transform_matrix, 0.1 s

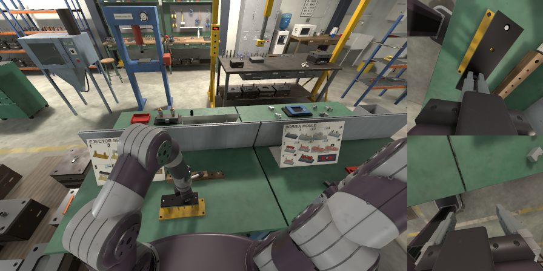R 239 -500 258, 0 0 -100, 0 -100 0, 94. L 331 75 150, 0 -1 -100, 93 38 0, 12. Base. Camera 24 -4 861, 72 -1 -69, -2 -100 0
right matrix: 1.000 0.000 -0.002 0.239 0.000 -1.000 0.002 -0.500 -0.002 -0.002 -1.000 0.258; gripper: 0.094
left matrix: -0.377 0.926 0.005 0.331 0.926 0.377 -0.007 0.075 -0.009 0.002 -1.000 0.150; gripper: 0.012
base: 0.000 0.000 0.000

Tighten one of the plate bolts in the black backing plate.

right matrix: 1.000 0.000 -0.002 0.239 0.000 -1.000 0.001 -0.500 -0.002 -0.001 -1.000 0.258
left matrix: -0.377 0.926 0.003 0.331 0.926 0.377 -0.007 0.076 -0.008 0.000 -1.000 0.151; gripper: 0.000
